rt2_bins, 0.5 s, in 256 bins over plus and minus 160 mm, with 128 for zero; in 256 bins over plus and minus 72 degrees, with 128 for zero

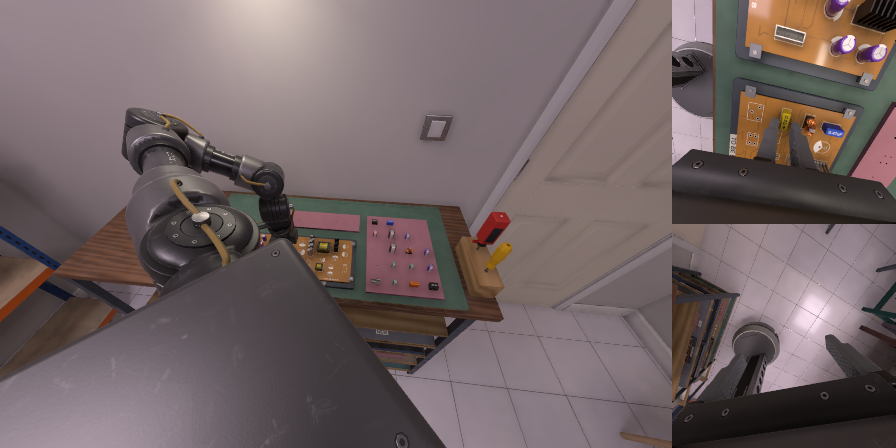R 451 -444 385, 0 0 -100, 0 -100 0, 110. L 231 526 61, 0 0 -100, 67 74 0, 16. Base. Head 54 47. Camera 97 65 683, 40 56 -73, 81 -59 0

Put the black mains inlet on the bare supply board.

0 128 128 128 128 128 128 0 195 52 139 128 128 128 181 128 128 128 128 128
